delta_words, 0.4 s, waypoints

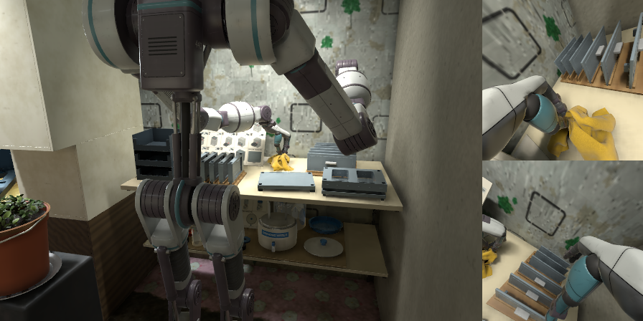R 451 235 1553, 0 100 0, 26 0 96, 119, tips 21 -14 152, 30 130 154, 6 130 155. L 205 439 1696, 2 100 -1, -84 1 -55, 0, tips 21 -47 153, 31 -64 155, 6 -62 153. Base. Camera 1253, -1 27 96, 100 3 0

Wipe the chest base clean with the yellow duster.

R right 0t500500500i500500500 L down 22 tipaway 0t505463483i497525488m501508495 B500500500
